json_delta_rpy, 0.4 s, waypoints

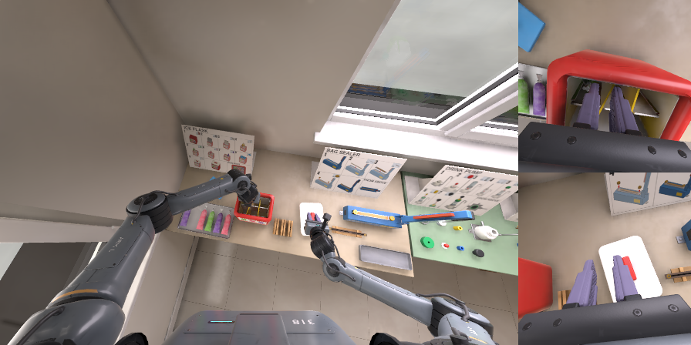R 323 -260 207, 63 -11 -77, -17 -99 0, 26. L 410 44 193, 9 -1 -100, -16 -99 0, 19. Base. Head 0 69. Camera 216 0 1074, 36 0 -93, 0 -100 0

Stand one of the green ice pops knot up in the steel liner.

{"left": {"position": {"x": 0.1, "y": -0.1, "z": 0.2}, "grip": 0.35}, "base": {"forward": 0.1, "left": -0.1, "turn_left": 0.0}}
